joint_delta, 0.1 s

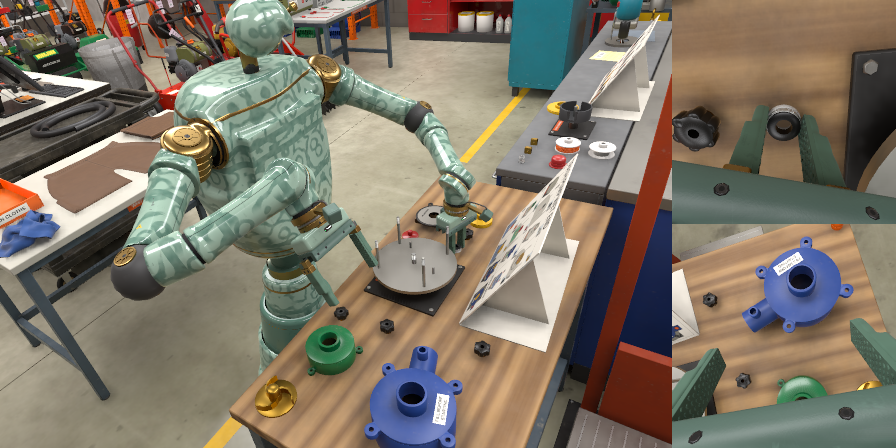R joints 68 62 -58 131 -160 112 29, 458 -270 1142, 54 -4 -84, -7 -100 0, 110. L joints 55 38 -75 88 -148 94 2, 457 217 870, 1 0 -100, -32 -95 0, 28. Torso joints 425. Base. Camera 864 -778 1717, -53 63 -57, 82 56 -13

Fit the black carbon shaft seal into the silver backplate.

R500500500500500499500500 L538516496553506552508472 B500500500
